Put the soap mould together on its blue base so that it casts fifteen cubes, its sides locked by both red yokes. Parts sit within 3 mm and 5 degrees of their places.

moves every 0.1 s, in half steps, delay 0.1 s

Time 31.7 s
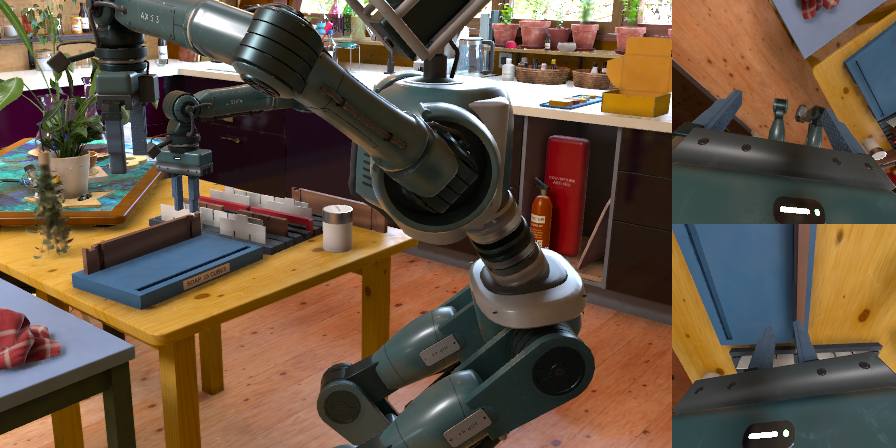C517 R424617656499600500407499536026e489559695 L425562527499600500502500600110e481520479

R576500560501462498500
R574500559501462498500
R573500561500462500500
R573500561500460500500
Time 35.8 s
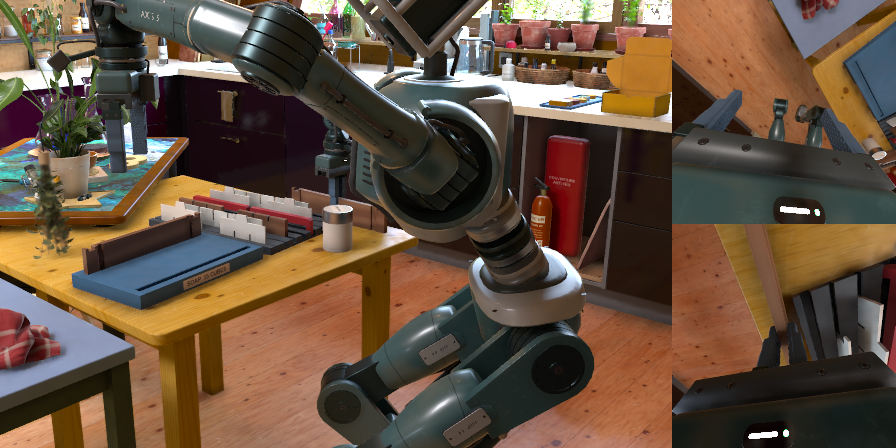C517 R500633719500600500432501427012e572568699 L425562527499600500502500600110e481519478

hold
R500496500
R500490500
R500474500
R500458500
R501434498
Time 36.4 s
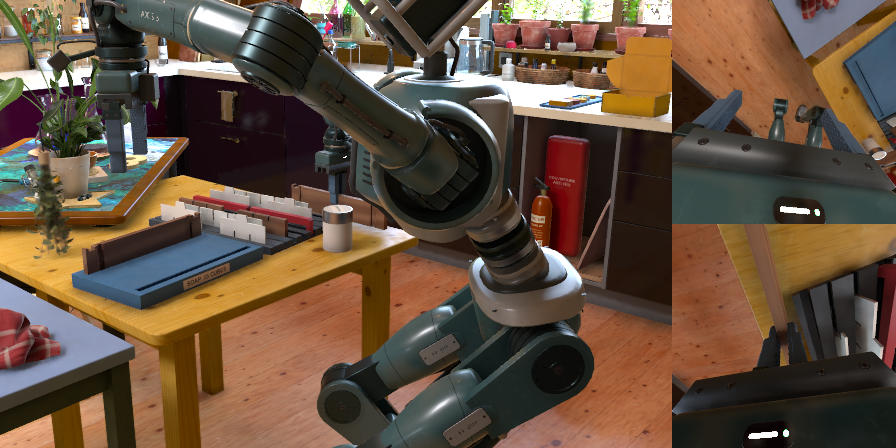C517 R500629719500600500432501427011e573568699 L425562527499600500502500600110e481519478

R497416494e500500500
R484408477500504500500e486500508
R469412457500512500500
R456434433499520497500e465478521
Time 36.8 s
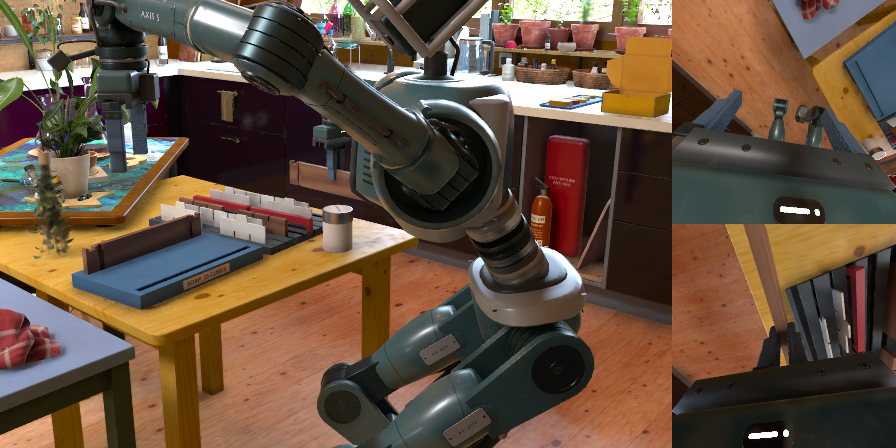C517 R498613716500600500430500428011e572567699 L425562527499600500502500600110e481519478

R446456418498528499500
R440480412498534499500
R440492412498538499500
R441498415500538500500
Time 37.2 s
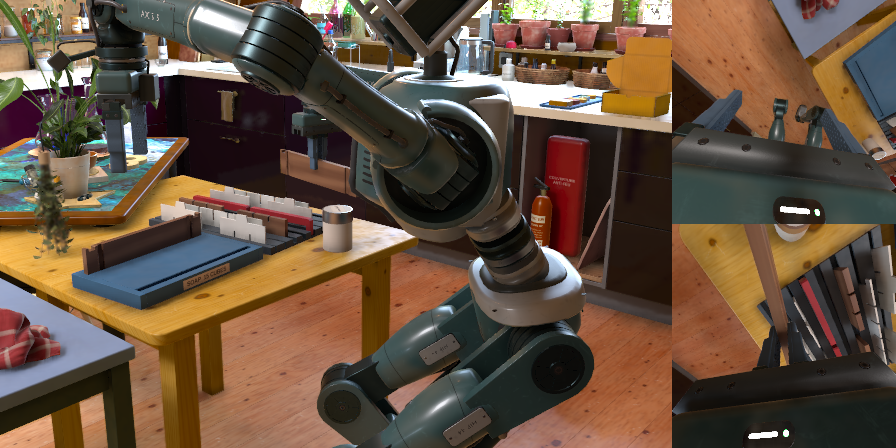C517 R487605699501600500417501445011e562563704 L425562527499600500502500600110e481519478

R442500416499538502500
R442500416499540502500
R442498416497540501500
R442498416498538499500
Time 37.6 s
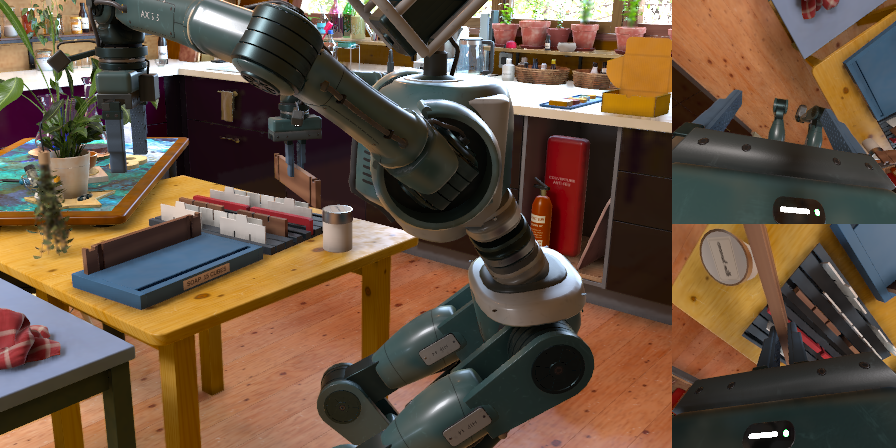C517 R474605679500600500404500473011e542561709 L425562527499600500502500600110e481519478

R441498415500538500500
R441498418500540500500
R442498416499540502500e397494487
R442500416499540502500e398490480 Le501494498
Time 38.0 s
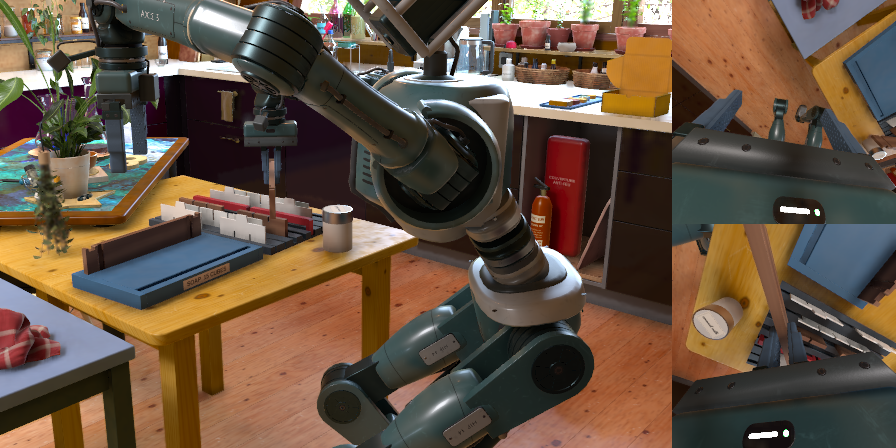C517 R462605661500600499400500501011e520561708 L425562527499600500502500600110e481519478

R441500415499540502500e400490472
R440498417500540500500e398492464
R442496416500538500500e402490457
R442498416499538502500
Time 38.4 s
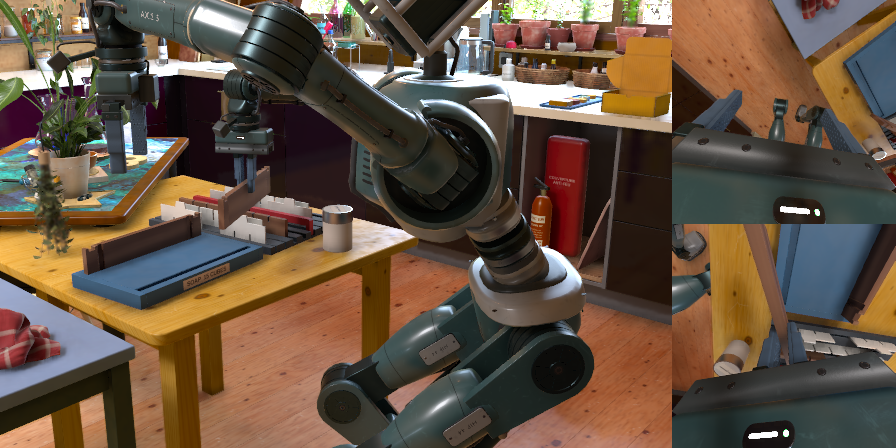C517 R451605646500600499403500525011e504560703 L425562527500600500502500600110e481519478

R442500416499538502500
R440506412500536500500
R440514412500532500500
R447536421499524502500
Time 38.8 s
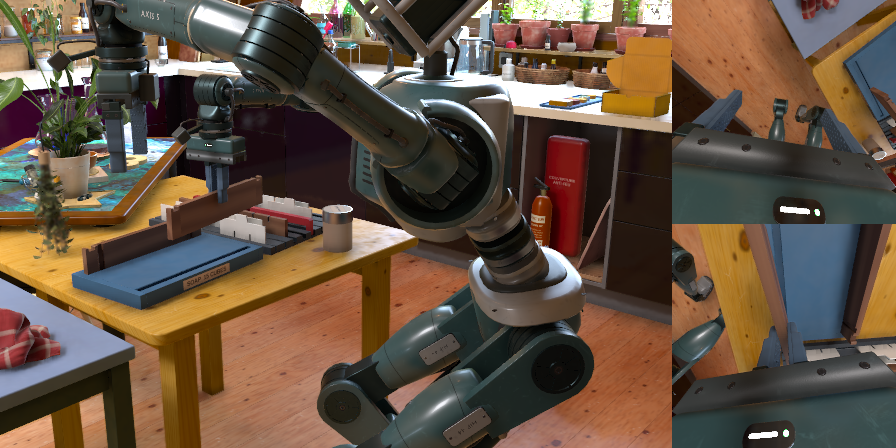C517 R437607626500600500415500552011e480559687 L425562527499600500502500600110e481519478

R457554438499516502500
R475562463
R488554484
R497536498499502502500
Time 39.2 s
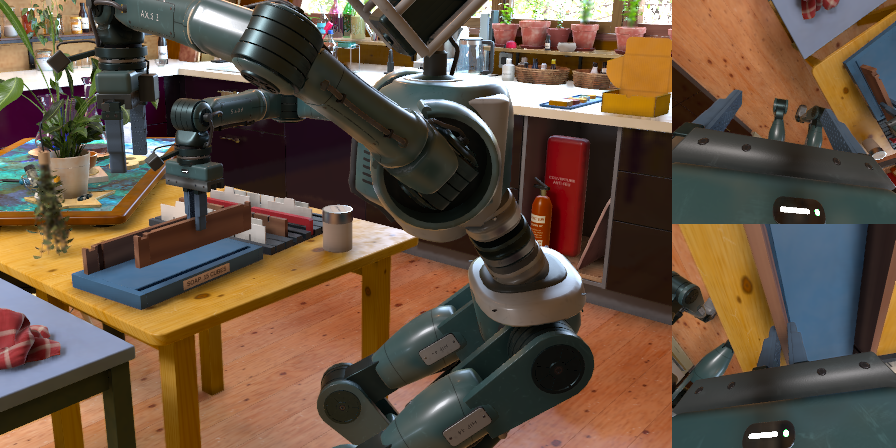C517 R431617616499600499419500558011e474562680 L425562527499600500502500600110e481519478

R499516502
R501506503500500500500
R500502500
hold
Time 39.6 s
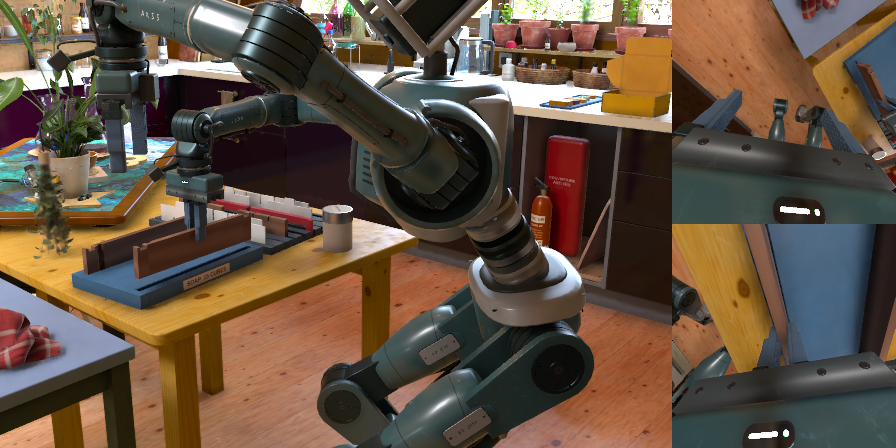C517 R431621617499600499419500559011e474565680 L425562527499600500502500600110e481519478

R500500500
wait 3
R499504497
R498510496
R498514496
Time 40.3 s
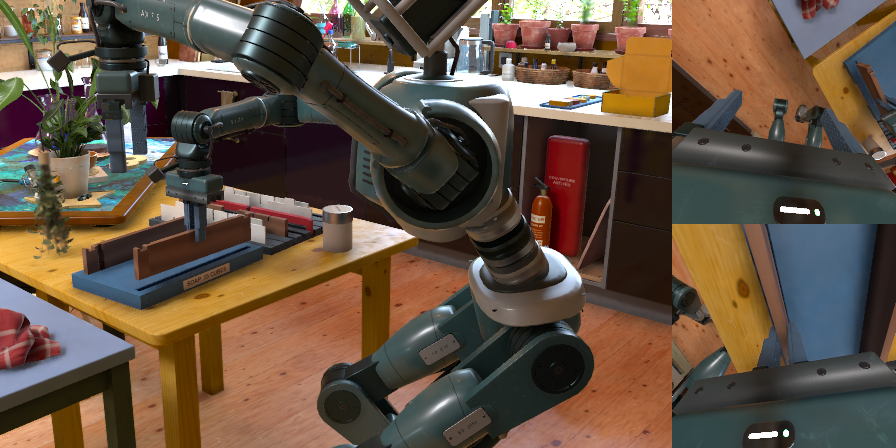C517 R431622616499600499419500559011e473565680 L425562527499600500502500600110e481519478

R498512499
R500510500
R502508501
R503506502
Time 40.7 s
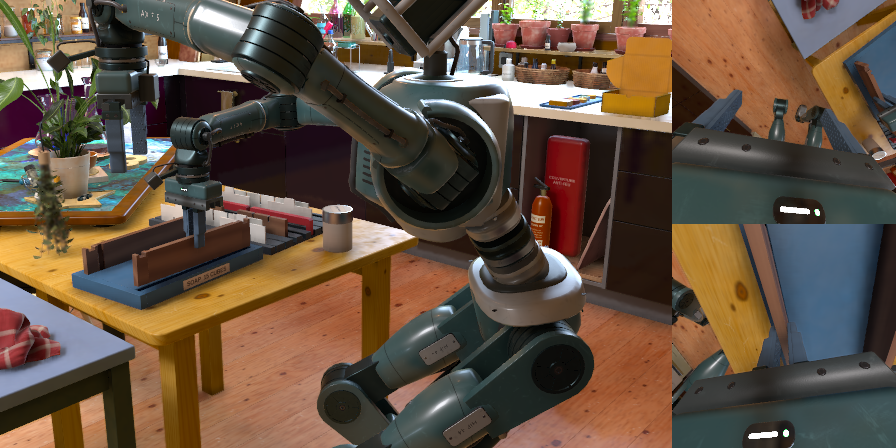C517 R430625616499600499419500559011e473566679 L425562527499600500502500600110e481519478

R504506505
R502504504
R501504503501500498500
R499506502504500498500
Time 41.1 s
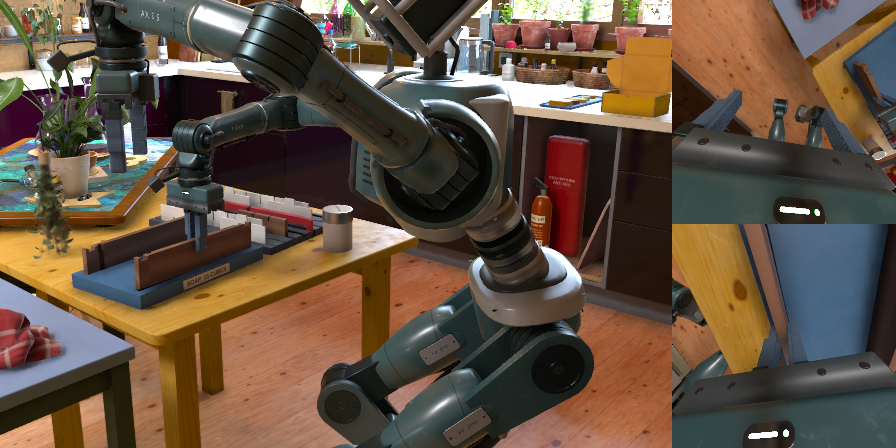C517 R431626616499600499419500559011e474567680 L425562527499600500502500600110e481519478

R500506500
R498506499503500499500
R498506499
hold
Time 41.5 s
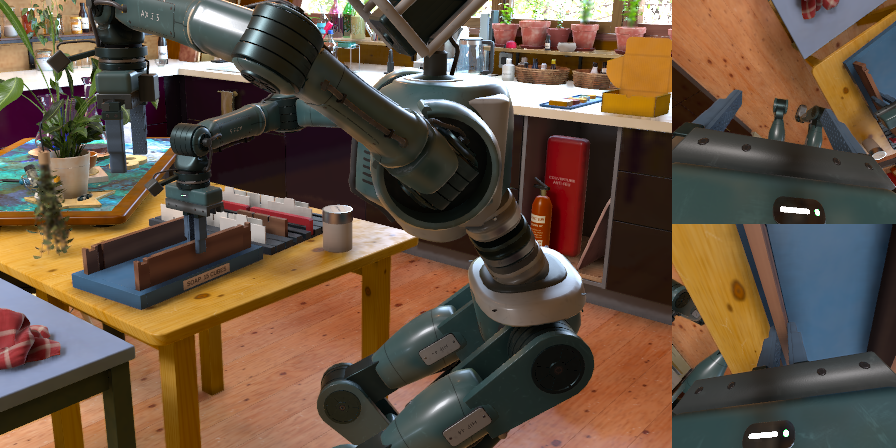C517 R431627616500600501419500559011e473567679 L425562527499600500502500600110e481519478

hold
hold
R500500500500500500515
hold
hold
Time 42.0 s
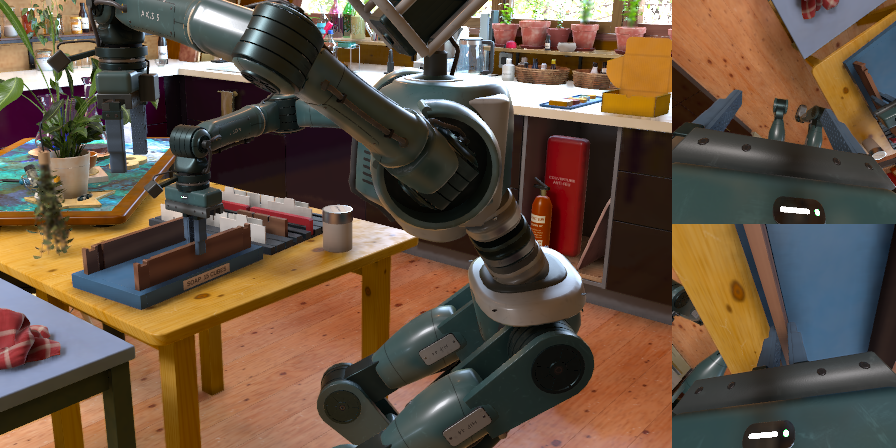C517 R431628616500600501419500559014e473568678 L425562527499600500502500600110e481519478

hold
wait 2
R500498500
R500490500
R500472500
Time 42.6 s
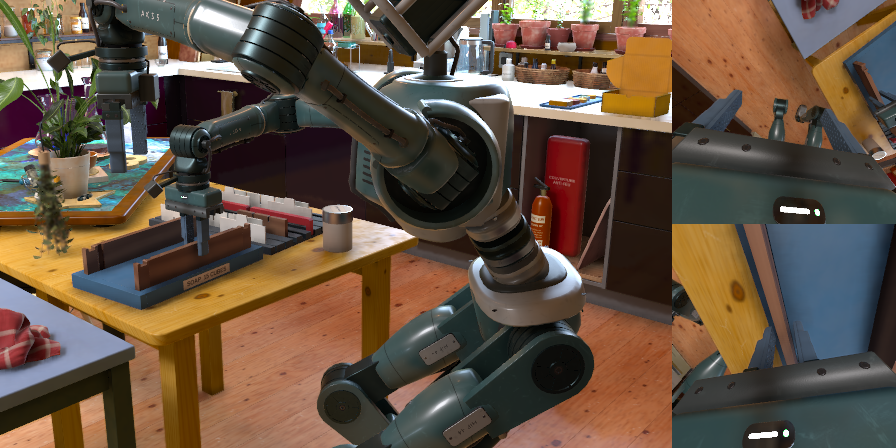C517 R431628616500600501419500559026e473568678 L425562527499600500502500600110e481519478

R500454504e501474503
R497450533500504500500e514470520
R492458565500510500500
R490476585501522498500
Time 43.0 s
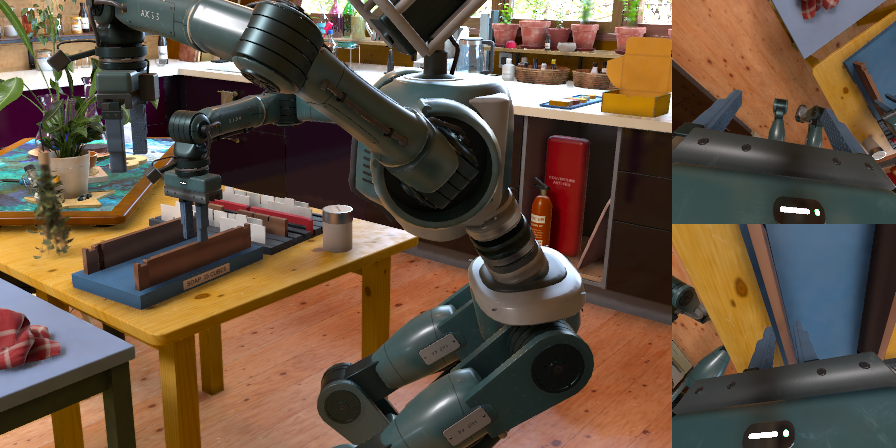C517 R430620619500600501420499560026e474563680 L425562527499600500502500600110e481518478

R487488587500532500500
R490498582500538500500
R491500576500540500500
R490500568500540500500
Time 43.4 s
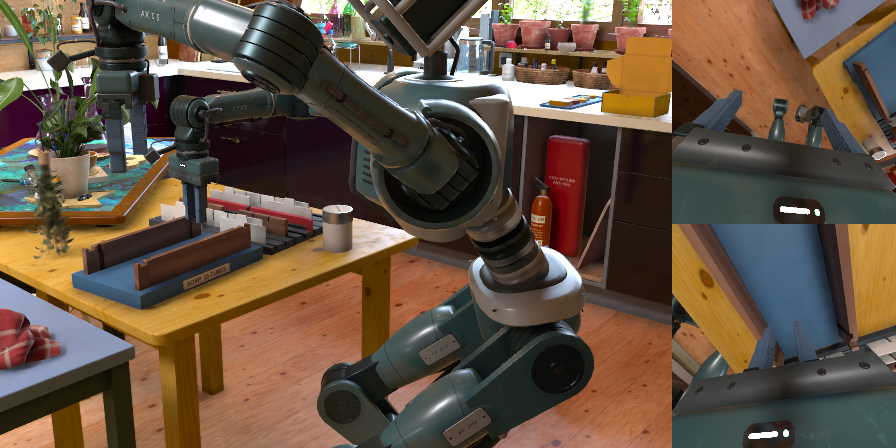C517 R428617638500600501436500577026e483562690 L425562527499600500502500600110e481519478

R491500567500540500500
R491500567500538500500
R491500567500538500500
R491500567500540500500
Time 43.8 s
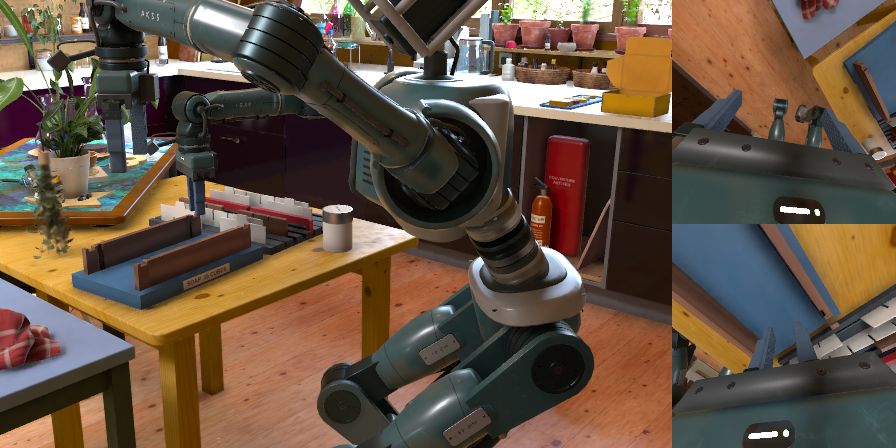C517 R426617652500600500460500592026e489563694 L425562527499600500502500600110e481519478

R491500567502540501500
R491500567502540501500
R491500567500538500500
R490500568500538500500
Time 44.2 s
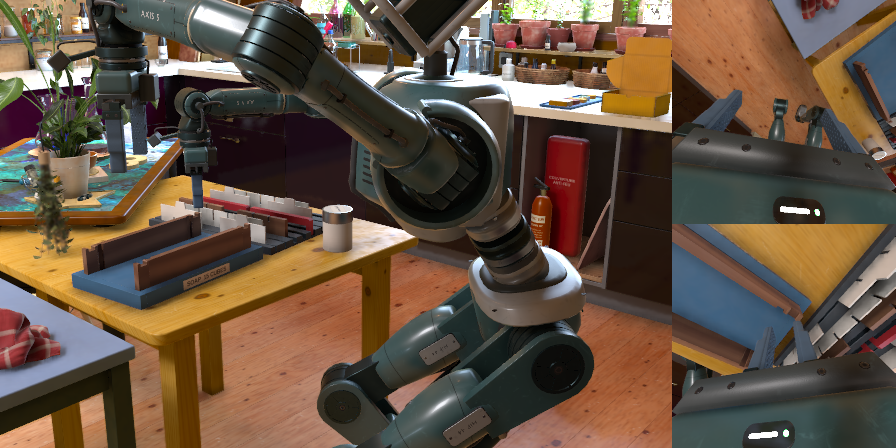C517 R424617666500600501488499599026e493563697 L425562527499600500502500600110e481519478

R490500568500540500500
R491500567500540500500e509494508
R491500567500540500500e508494507
R491498567502538501500e505496503
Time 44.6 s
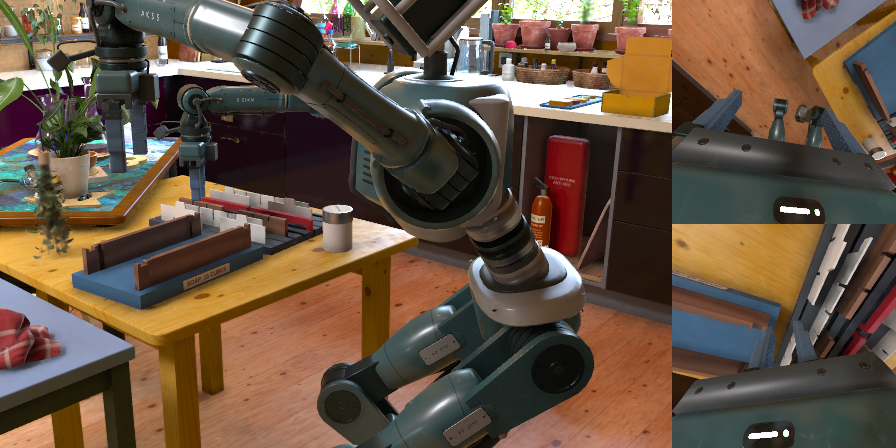C517 R422617678501600500513500599026e495563698 L425562527499600500502500600110e481519478

R491500567502538501500e502500501
R492500569500540500500e498500499
R491500576500540500500e495498497
R489502584500534500500
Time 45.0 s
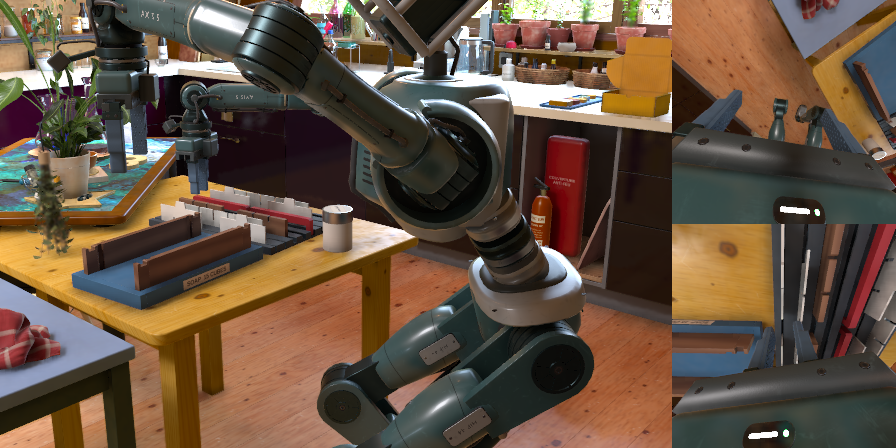C517 R420617694501600500544500590026e495562699 L425562527499600500502500600110e481519478

R487506587502526501500
R490516573502516501500
R492520551
R495518525500502500500
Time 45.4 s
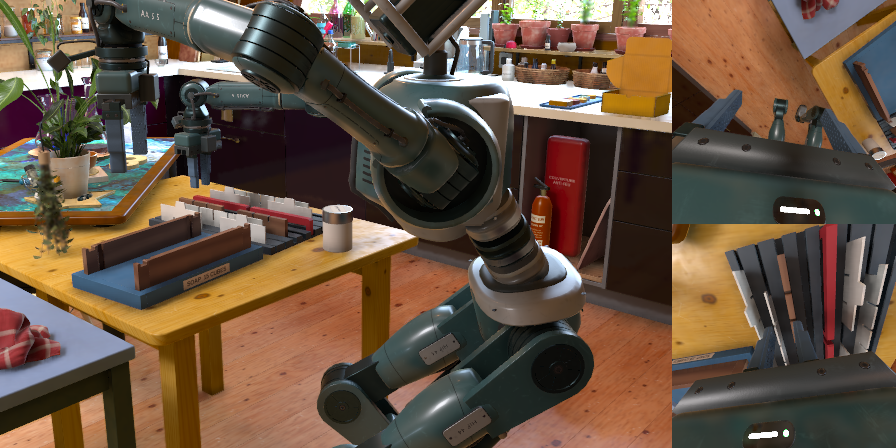C517 R418618709501600500558499582026e493563697 L425562527499600500502500600110e481518478

R499514509
hold
R500502500
hold
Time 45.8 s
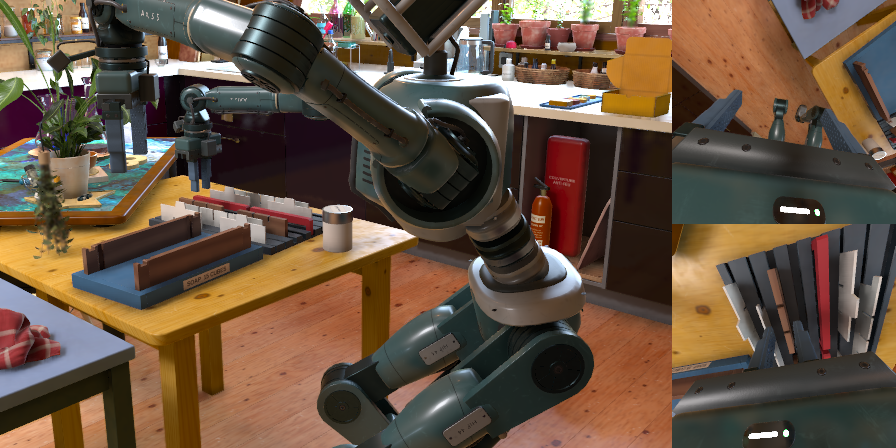C517 R418621713501600500559499581026e491564696 L425562527499600500502500600110e481518478

hold
R500506500
R500514500
R500530500
R500542500501500498500
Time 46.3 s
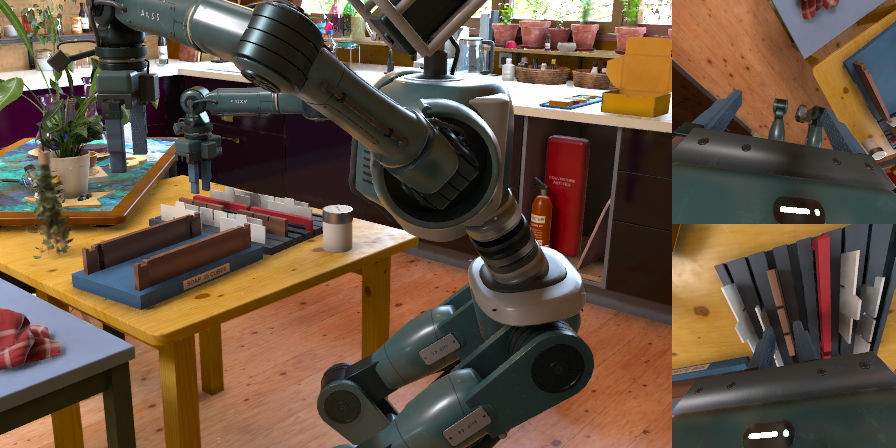C517 R418623713501600500559499581026e491564696 L425562527499600500502500600110e481519478

R500546500
R500540500
R500528500
R500518500
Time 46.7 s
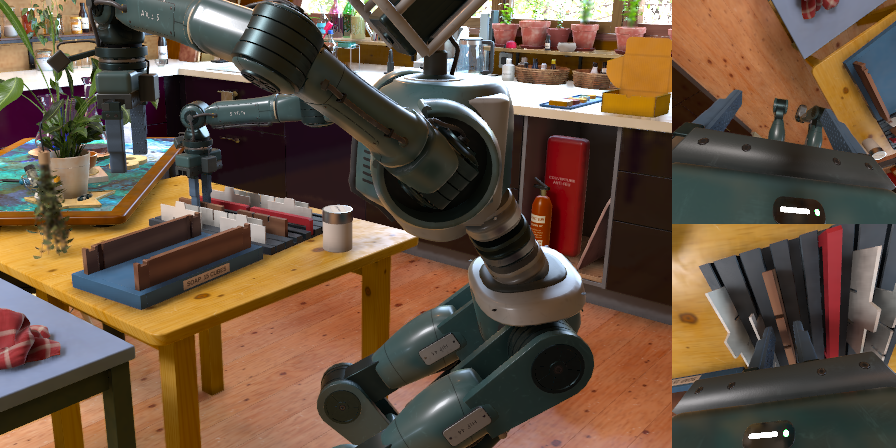C517 R418632713501600501559498581026e490567695 L425562527499600500502500600110e481518478

R500510500
hold
hold
R500498500502500501474
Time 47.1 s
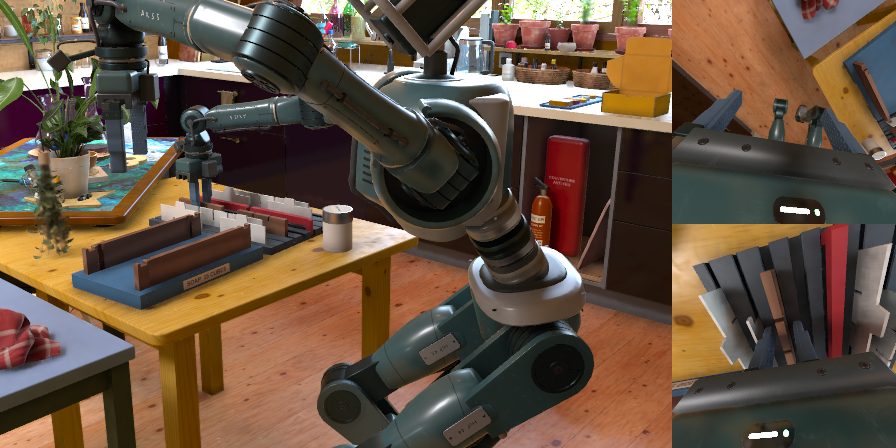C517 R418634713501600501558499581026e490568695 L425562527499600500502500600110e481518478

hold
R500500500
hold
hold
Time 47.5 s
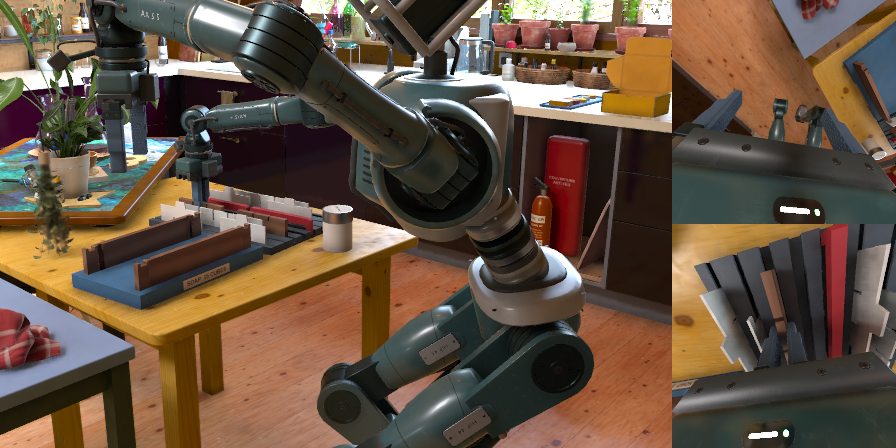C517 R418633712501600502558498581010e490568695 L425562527499600500502500600110e481518478

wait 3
R500496500
R500490500
R500474500
R501458498
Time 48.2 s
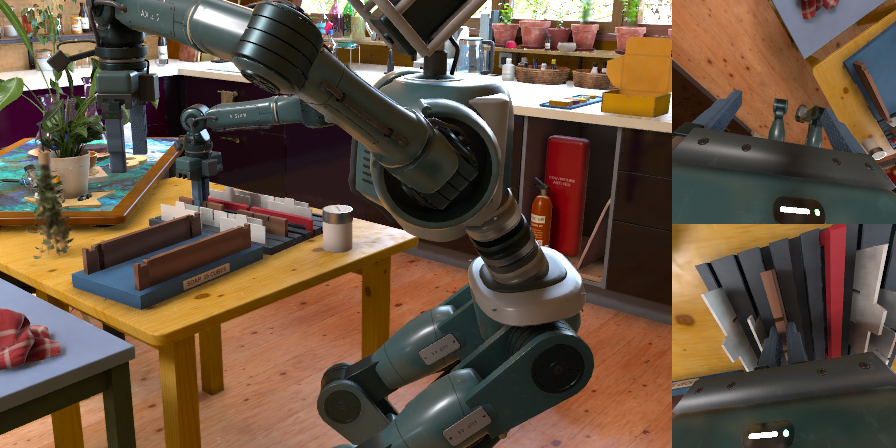C517 R418632712501600502558498581009e490568695 L425562527499600500502500600110e481519478

R502434489
R505418475
R512414451503498499500
R519424428505500499500
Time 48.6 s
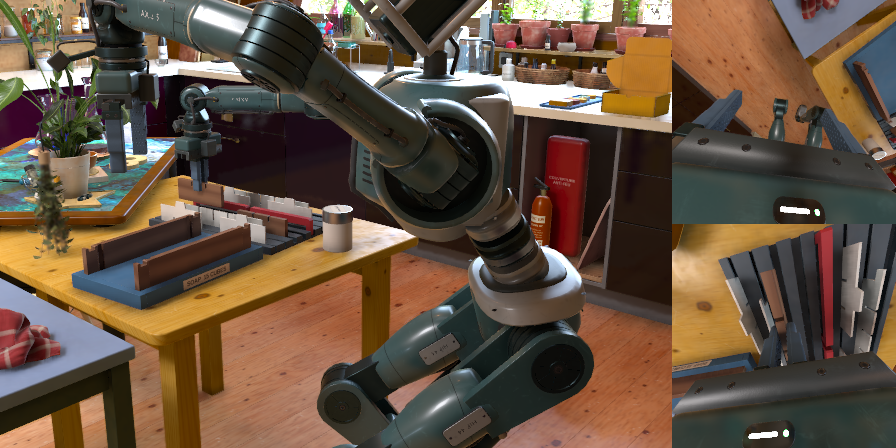C517 R419618709501600502559498581009e492564697 L425562527499600500502500600110e481518478

R523444405505500499500
R527464393506500497500
R528484387506500497500e502492501
R527494386505502499500e493492496
